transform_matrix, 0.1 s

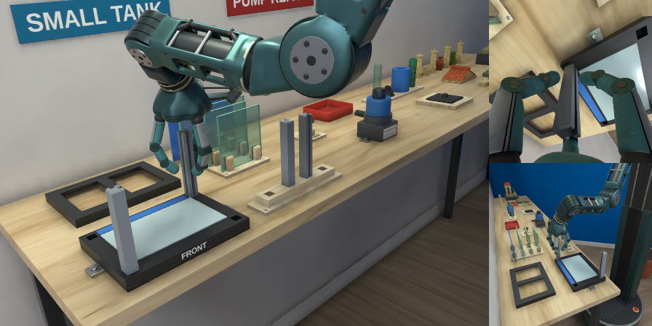R 513 11 935, 3 -1 -100, -39 92 -2, 35, tips 0 -26 152, 22 13 152, -22 13 152. Base. Camera -63 489 1238, 62 -68 -38, -75 -66 -6
matrix: -0.921 -0.389 0.034 0.513 -0.390 0.921 -0.011 0.011 -0.027 -0.023 -0.999 0.935; gripper: 0.035; thumb: 0.000 -0.026 0.152; index: 0.022 0.013 0.152; middle: -0.022 0.013 0.152
base: 0.000 0.000 0.000

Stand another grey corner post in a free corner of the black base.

matrix: -0.921 -0.389 0.035 0.513 -0.390 0.921 -0.011 0.011 -0.028 -0.023 -0.999 0.940; thumb: 0.000 -0.027 0.152; index: 0.023 0.013 0.152
